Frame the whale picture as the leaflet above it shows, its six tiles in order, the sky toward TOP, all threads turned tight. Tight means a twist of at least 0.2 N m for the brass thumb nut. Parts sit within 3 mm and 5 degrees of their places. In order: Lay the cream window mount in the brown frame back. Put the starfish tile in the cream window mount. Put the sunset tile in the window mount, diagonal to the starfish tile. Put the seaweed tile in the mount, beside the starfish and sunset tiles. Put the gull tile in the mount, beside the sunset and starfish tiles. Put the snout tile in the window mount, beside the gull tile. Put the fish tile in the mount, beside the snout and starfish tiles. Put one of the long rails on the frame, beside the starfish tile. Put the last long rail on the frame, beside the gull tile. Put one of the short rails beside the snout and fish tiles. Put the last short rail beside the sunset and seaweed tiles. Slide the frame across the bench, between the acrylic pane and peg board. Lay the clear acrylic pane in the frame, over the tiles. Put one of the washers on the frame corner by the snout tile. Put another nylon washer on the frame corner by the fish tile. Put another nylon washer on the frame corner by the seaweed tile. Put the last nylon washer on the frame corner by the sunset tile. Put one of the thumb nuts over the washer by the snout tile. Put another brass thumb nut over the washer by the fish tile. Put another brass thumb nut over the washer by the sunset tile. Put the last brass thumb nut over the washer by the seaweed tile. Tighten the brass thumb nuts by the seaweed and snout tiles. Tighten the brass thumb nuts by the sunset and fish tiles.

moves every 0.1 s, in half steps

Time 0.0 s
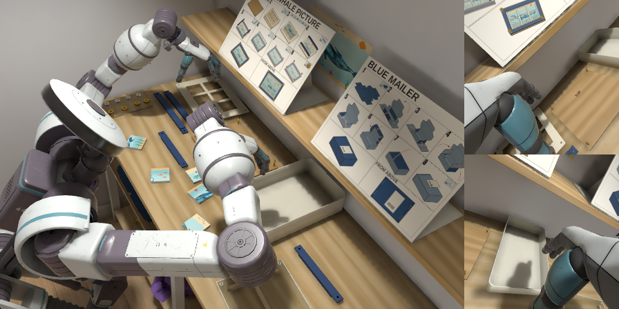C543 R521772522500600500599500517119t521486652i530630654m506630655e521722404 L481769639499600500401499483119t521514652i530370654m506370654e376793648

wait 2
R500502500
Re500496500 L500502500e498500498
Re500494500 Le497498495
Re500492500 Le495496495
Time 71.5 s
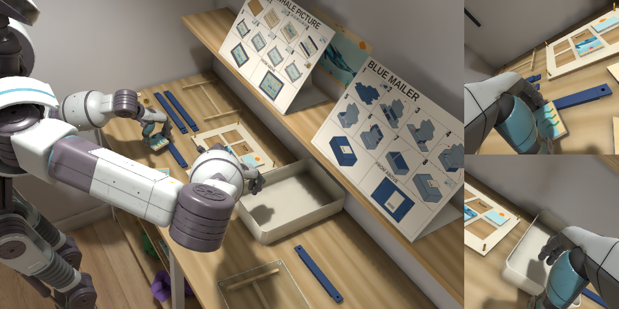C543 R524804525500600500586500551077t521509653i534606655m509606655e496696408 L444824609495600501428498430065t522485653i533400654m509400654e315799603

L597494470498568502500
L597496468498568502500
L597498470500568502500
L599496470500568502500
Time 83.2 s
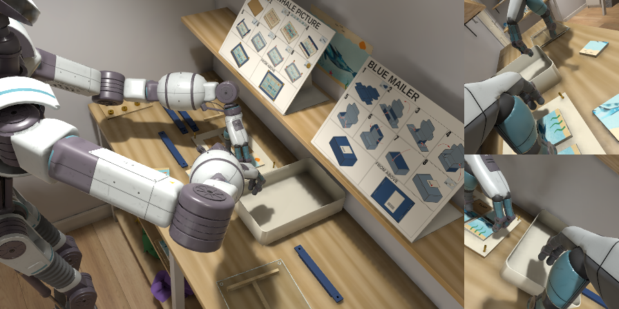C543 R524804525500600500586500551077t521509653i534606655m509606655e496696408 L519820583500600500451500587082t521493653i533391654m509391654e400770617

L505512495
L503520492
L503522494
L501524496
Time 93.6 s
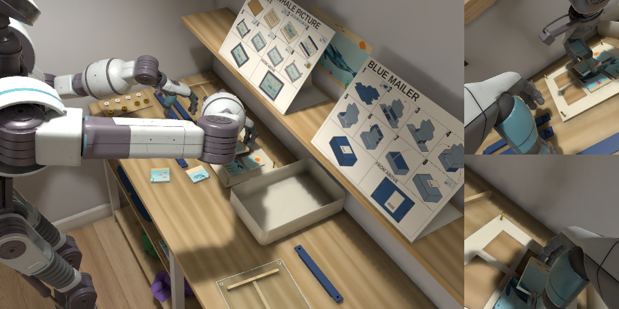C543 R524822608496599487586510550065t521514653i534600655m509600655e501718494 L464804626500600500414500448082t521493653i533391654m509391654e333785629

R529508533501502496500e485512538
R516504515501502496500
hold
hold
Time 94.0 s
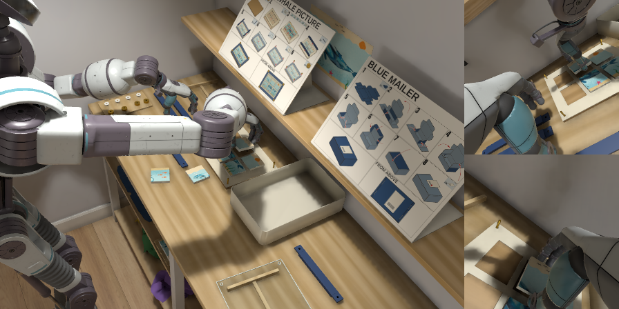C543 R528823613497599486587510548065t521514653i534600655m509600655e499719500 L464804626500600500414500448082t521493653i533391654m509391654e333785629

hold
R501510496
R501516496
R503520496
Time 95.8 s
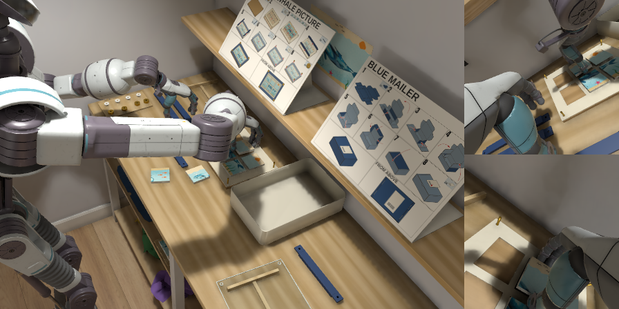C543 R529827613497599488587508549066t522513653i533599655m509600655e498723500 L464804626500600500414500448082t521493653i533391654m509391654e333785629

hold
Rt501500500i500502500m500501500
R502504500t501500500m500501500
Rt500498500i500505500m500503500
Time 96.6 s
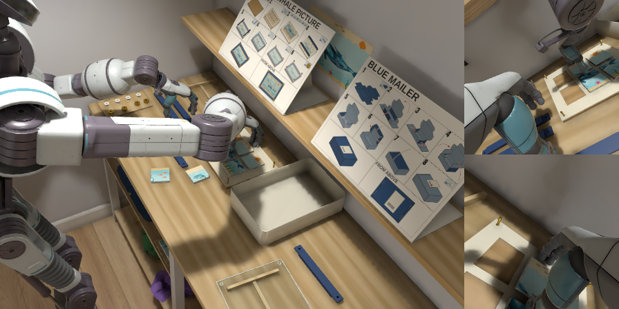C543 R529827613497599488587508549078t522508653i533606654m509606655e498723501 L464804626500600500414500448082t521493653i533391654m509391654e333785629

Ri501506500
R502504500
hold
hold
R504504501
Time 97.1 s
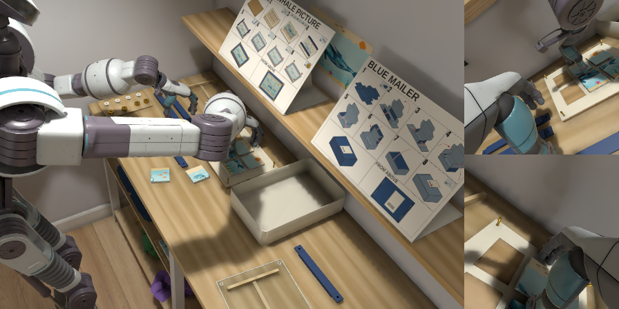C543 R529827614497599488587508549078t522509653i534608654m509606655e498723501 L464804626500600500414500448082t521493653i533391654m509391654e333785629

R506504501i501502500
hold
R504500501
R502488500i500501501
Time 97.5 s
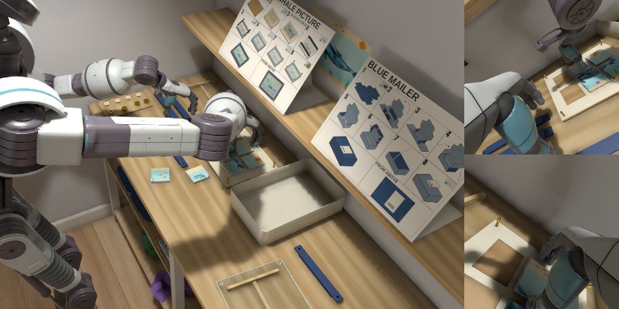C543 R530827614497599488587508549079t522509653i534609654m509606655e497723501 L464804626500600500414500448082t521493653i533391654m509391654e333785629

R502474500e506478499
R502464500i499497500
R500464500
R498480500
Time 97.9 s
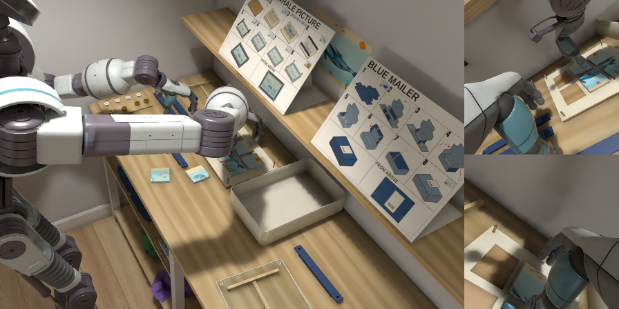C543 R530820614497599488587508549077t522509653i534607655m509606655e499718500 L464804626500600500414500448082t521493653i533391654m509391654e333785629

Ri500499500
R500502500
hold
hold
Rt500498500i499504500m499494498
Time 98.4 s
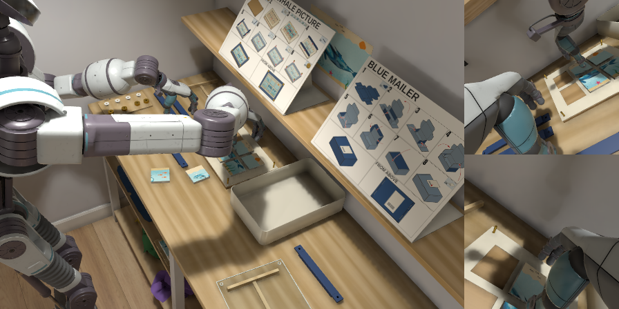C543 R530819614497599488587509549077t522509653i534606655m509606655e499718500 L464804626500600500414500448082t521493653i533391654m509391654e333785629

Rt499491501i495511501m498474487
Rt500483500i492515500m498457466
Rt500482499i492518498m500458448
Rt500486498i492512498m501474458
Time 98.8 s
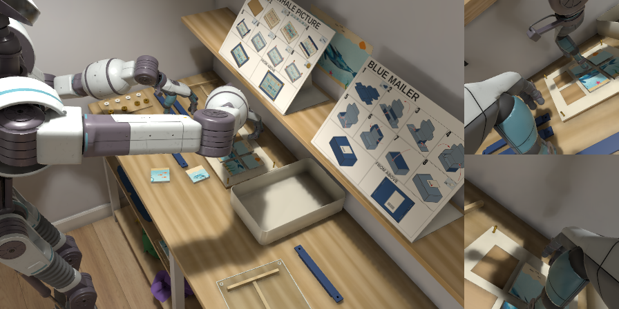C543 R530819614497599488587509549079t521494654i526622655m507564622e499718500 L464804626500600500414500448082t521493653i533391654m509391654e333785629

Rt500492498i495507498
Rm501497491
Rm500499493
Rt500503501i500499500
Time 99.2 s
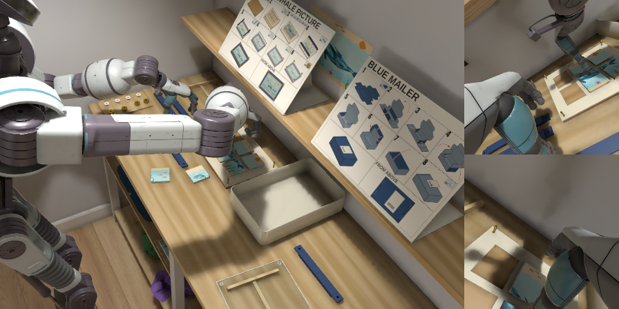C543 R530819614497599488587509549085t521486652i521628653m509554596e499718500 L464804626500600500414500448082t521493653i533391654m509391654e333785629

Rt500509501i500496501m500500497
R498500502t500512501i500494501
R497502504t500512501i500494500
R495502505502500498500t500511500i500494499
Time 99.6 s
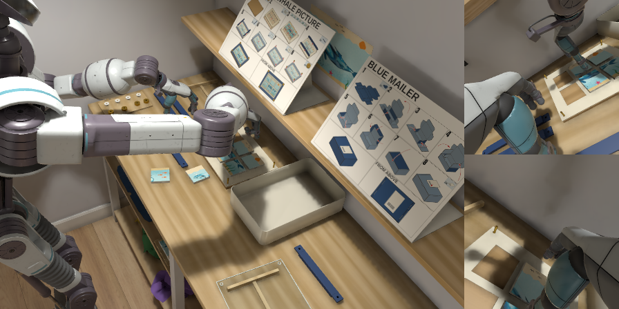C543 R529820614497599488587509549068t521498653i522618656m508554593e499718500 L464804626500600500414500448082t521493653i533391654m509391654e333785629

R493502507t500511500i500494499
R493502507502500498500t500512500i500493499
R495502505502500498500t500511500i500492500
R495502505504500499500t500511500i500490500
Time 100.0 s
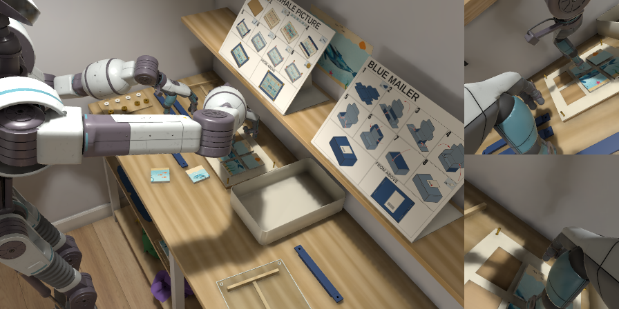C543 R528820616498599489587507549051t521511653i522610655m509554593e499719501 L464804626500600500414500448082t521493653i533391654m509391654e333785629

R495502505t500510500i500489500
R493502505502500500500t500509500i500489500
R493502507502500500500t500508500i500489500
R495502507502500498500t500502500i500494500
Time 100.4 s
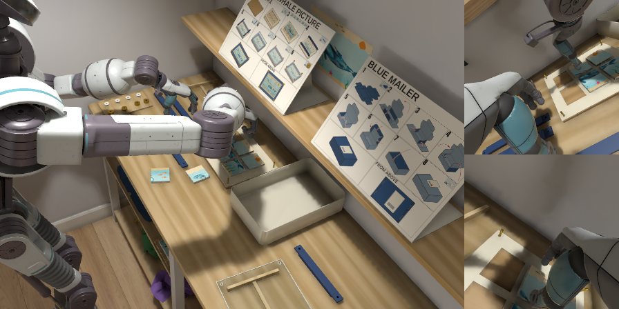C543 R527820617498600491587506549033t521522653i522596655m509554593e498720501 L464804626500600500414500448082t521493653i533391654m509391654e333785629

R495502507502500498500t501506499i501491499m500500498
R495502507504500499500t500499500i500498500m500501500
R493502507t500502500i500497500
R493502505t500505499i500494499m500501500
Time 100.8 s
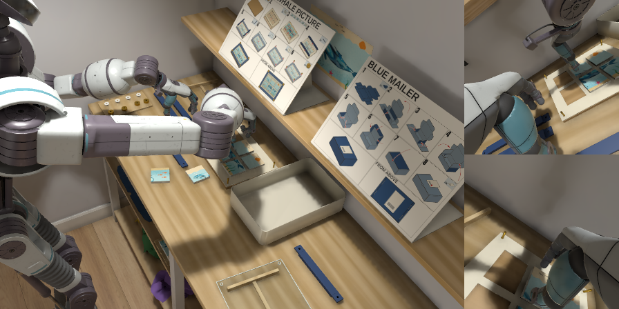C543 R526821618499600494587504549028t521525653i522591655m509555593e498721501 L464804626500600500414500448082t521493653i533391654m509391654e333785629

R495500507502500500500t501519496i502481496m500500496
R495502505504500499500t499500500i500499500m500499500
R495502505t499496501i499506501e500498502
R493502505m500500502e499496504
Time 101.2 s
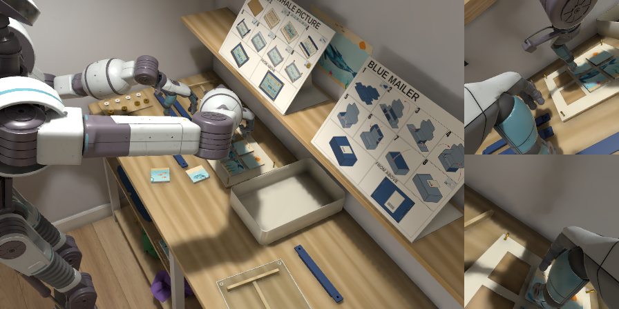C543 R524821620500600495587502549019t521531652i523585654m509554592e498721501 L464804626500600500414500448082t521493653i533391654m509391654e333785629

R495500507502500500500t500496501m500500501e499500504
R493504505502500498500e498504502
R495502505502500498500e498504502
R495500507504500499500e498502502
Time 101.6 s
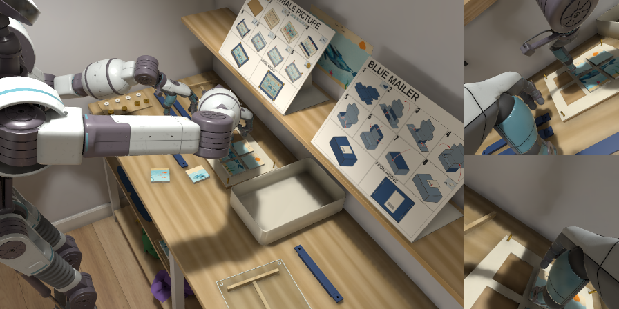C543 R523821621500600497587501549025t521527653i522589654m509554593e498721502 L464804626500600500414500448082t521493653i533391654m509391654e333785629

R495504505
R493504505
R495504505502500500500
R495510505
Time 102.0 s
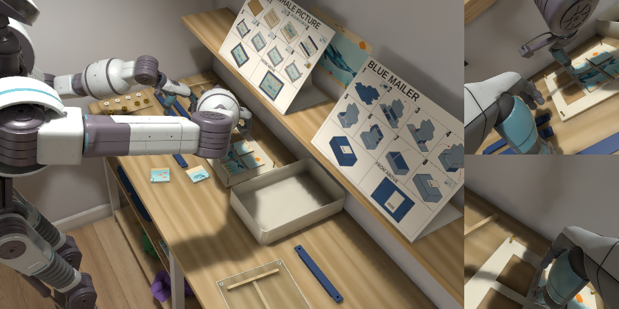C543 R522822623501600499587500549025t521527653i522589654m509554593e497722502 L464804626500600500414500448082t521493653i533391654m509391654e333785629

R497516504502500498500
R498522502
R500524500
R500518500
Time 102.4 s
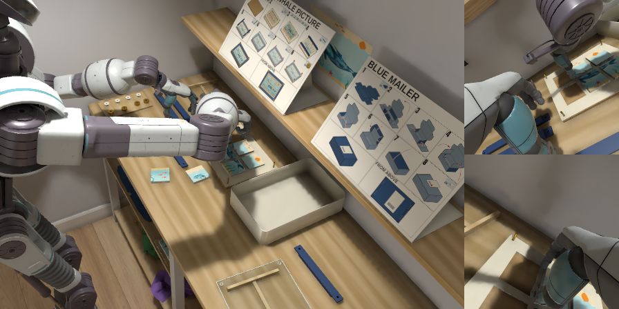C543 R522826623501600500587499549025t521527653i522589654m509554593e496725503 L464804626500600500414500448082t521493653i533391654m509391654e333785629

R500510500
hold
R503502496
R503500494
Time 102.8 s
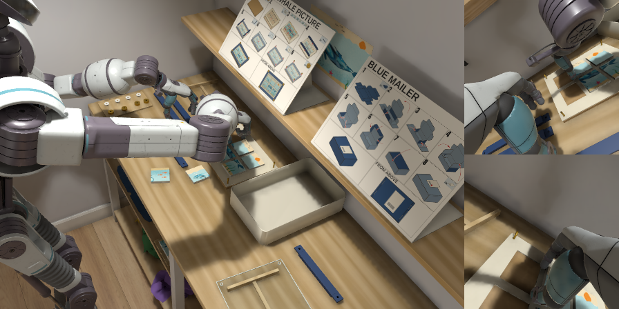C543 R522827623501600500587499549025t521527653i522589654m509554593e496726503 L464804626500600500414500448082t521493653i533391654m509391654e333785629

R503500494
R503500496
R503500496
hold
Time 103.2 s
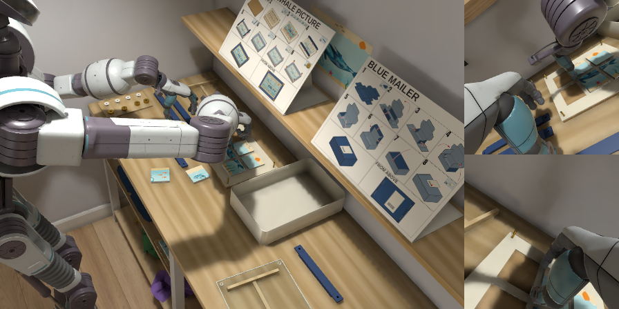C543 R522827622501600500587499549025t521526653i522589654m509554593e496726502 L464804626500600500414500448082t521493653i533391654m509391654e333785629

R500496498
R500488500
R503478496e509482495
R506472491e512476488
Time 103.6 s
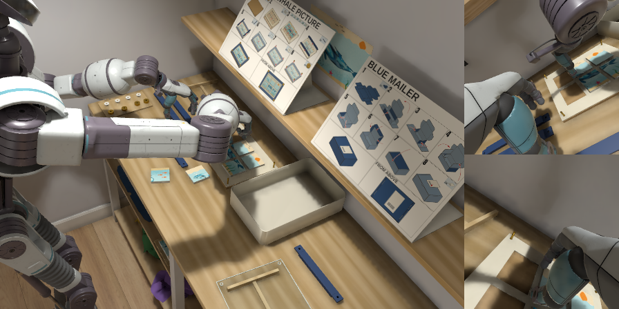C543 R522825622501600500587499549025t521527653i522589654m509554593e497724501 L464804626500600500414500448082t521493653i533391654m509391654e333785629

R512472476e517476474
R521474463
R521480461
R518486469
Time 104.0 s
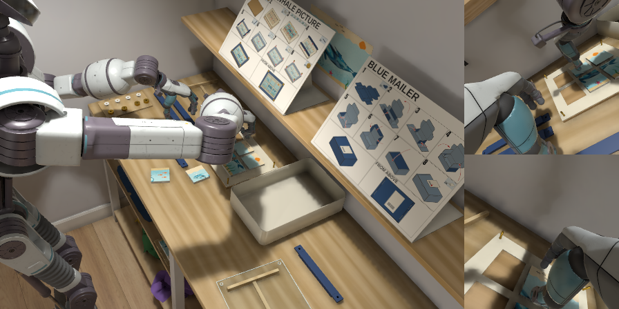C543 R526820616502600500587499549025t521527653i522589654m509554593e500720494 L464804626500600500414500448082t521493653i533391654m509391654e333785629

R511492482
hold
hold
hold
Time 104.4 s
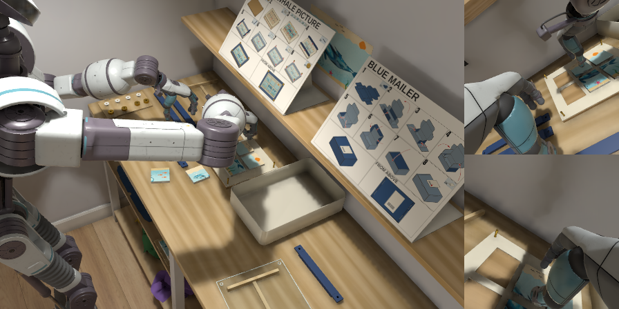C543 R527819613501600500587499549025t521527653i522589654m509554593e501719492 L464804626500600500414500448082t521493653i533391654m509391654e333785629

hold
Rt500499500i500503501m500500501
Rt500489502i501510502m499502515
Rt500475502i504525502m498521544
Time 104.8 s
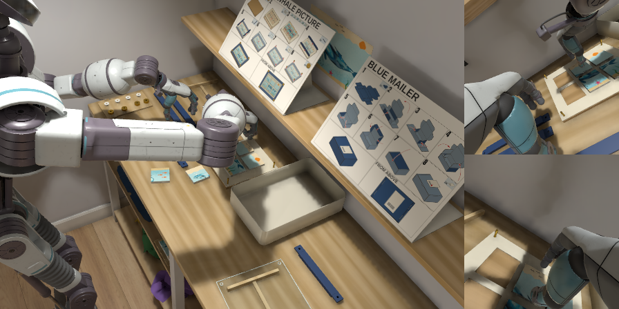C543 R527819613501600500587499549029t521524654i522593656m509554596e501719492 L464804626500600500414500448082t521493653i533391654m509391654e333785629

Rt500467500i508532500m497548557
Rt501472497i507525498m501572544
Rt500482496i508516497m502549520
Ri505508498m503529502
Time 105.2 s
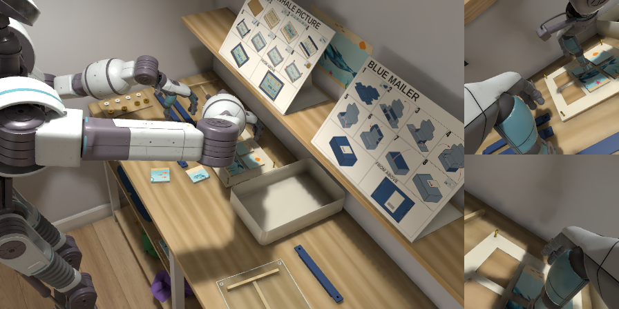C543 R527819613501600500587499549104t521492654i530624655m507610655e501719492 L464804626500600500414500448082t521493653i533391654m509391654e333785629

Rt500496499m501513499
hold
R500500500500498500500t500508501i500495501m500495500 L497498495
R504500499500490500500t500512501i500491501m500488500 L489494482
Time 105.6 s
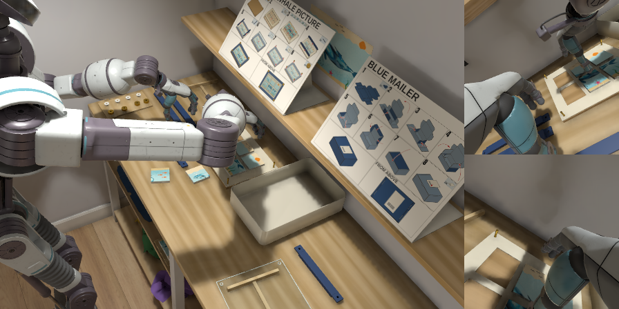C543 R527819613501600500587499550119t521488652i534629654m509628654e501719492 L464804626500600500414500448082t521493653i533391654m509391654e333785629

R509500497500476500500t500514501i500489501m500488500 L478488464
R512502492500460500500t500512500i500490500m500491500e510482477 L464482437
R508504487500448500500t500506500i500490500e511476471 L452482416
R499504482500442502500t500506500i500491500m500495500e512474468 L444490403
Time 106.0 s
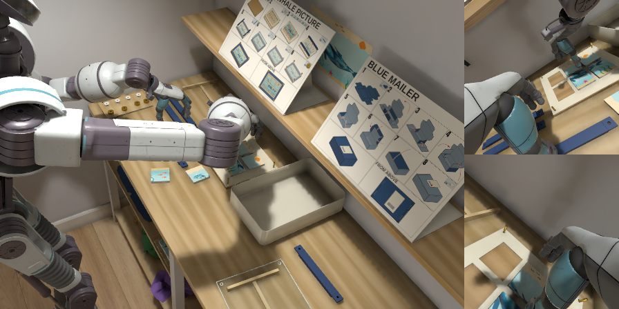C543 R529819612502600499571499571091t522504653i533615655m509614654e503716487 L457800614501600500414501448082t521493653i533391654m509391654e329787626

R488504476502438502500t500503500i500497500m500495500e514470466 L442502401500500502500
R475506467502436502500t500503500i500501500m500499500e513462470 L445514407
R468504462502440502500t500501500i500501500m501500500e513458474 L455520421
R462500461500448502500t500502500m500499500e510460477 L468518448
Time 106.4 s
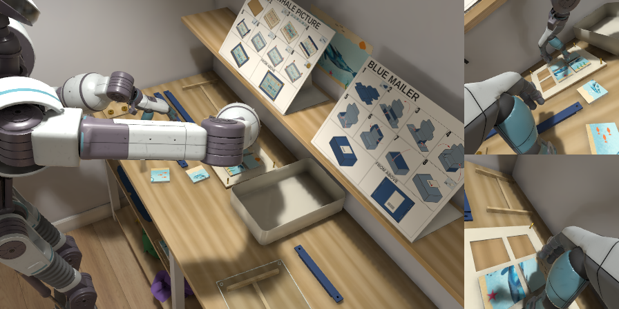C543 R525821605502600500533500594085t522507653i533612655m509611654e506709481 L446802595501600500414501448082t521493653i533391654m509391654e323791619

R456502460500454502500t500510500i500495500m500494500e508472477 L479514468499500504500
R451502457500454502500t501518500i500492500m500490499 L489508482
R438502449500450502500t500498500i500500499m500499500e503530436 L496506489
R423504440500446502500t500493500i500501500m500502500e500556419 L499504496
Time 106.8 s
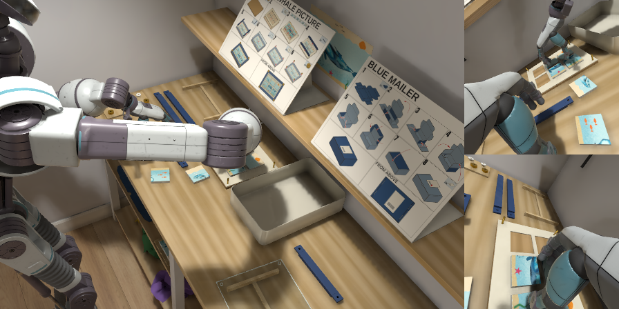C543 R514821596502600500498500600066t522519653i533606655m509604654e507707473 L442804590499600500414499448082t521493653i533391654m509391654e321793617

R413504430500444502500t499488500i500503500m500505501e498552420
R407504427498446502500e496538430
R404508431498452502500e496528442
R413510438497458504500e496522455
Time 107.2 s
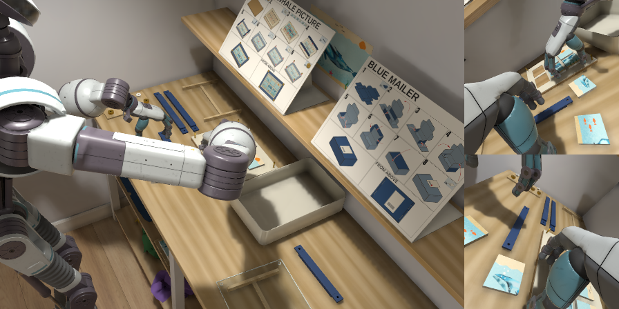C543 R496822581502600500461501592082t521507653i533609655m509609655e506715458 L442804590499600500414499448082t521493653i533391654m509391654e321793617

R433506454497468504500e495516469
R457504468499480504500e495510481
R476502484500490502500e497504491
hold
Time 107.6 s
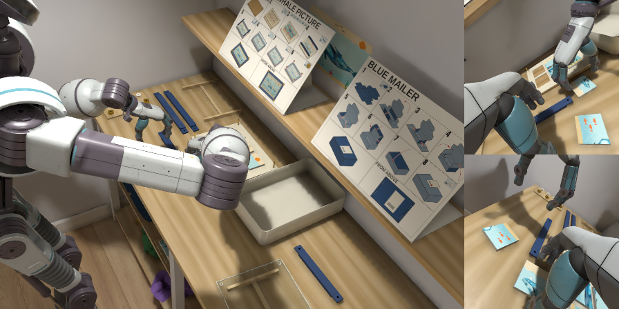C543 R486823574501600500447500585082t521507653i533609655m509609655e506717453 L442804590499600500414499448082t521493653i533391654m509391654e321793617

hold
hold
R502506502
R502514502498500502500
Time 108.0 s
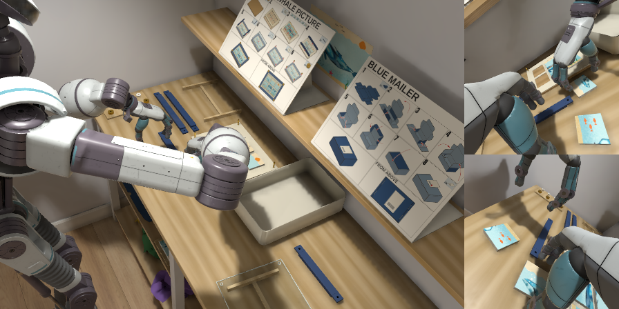C543 R486823574501600500446501584082t521507653i533609655m509609655e506717453 L442804590499600500414499448082t521493653i533391654m509391654e321793617

R502522502
R502524500500500502500
R500524500
R500520500
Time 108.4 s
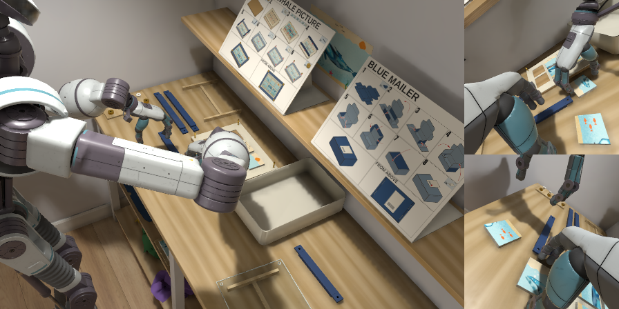C543 R486828574500600499446500584082t521507653i533609655m509609655e505721454 L442804590499600500414499448082t521493653i533391654m509391654e321793617

R500514500
R500512500
R503506496 L500500500
R505502493
